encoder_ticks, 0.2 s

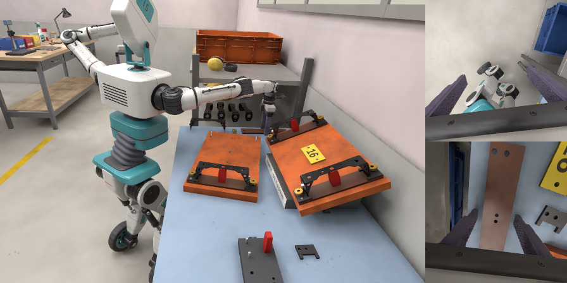R joints 100 36 -122 44 -65 79 53, 605 -407 863, 0 0 -100, -77 -64 0, 77. L joints 11 119 24 122 134 -101 100, 270 330 1109, 0 0 -100, 87 -50 0, 128. Torso joints 315. Base. Camera -660 -969 1497, 71 52 -47, 61 -79 4
3185,2452,661,2547,1308,2942,2657,77,2173,3405,2320,3440,3574,903,3186,128,315,0,0,2048

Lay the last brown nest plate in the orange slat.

3188,2451,658,2551,1304,2943,2662,37,2174,3405,2320,3440,3574,903,3186,128,315,0,0,2048
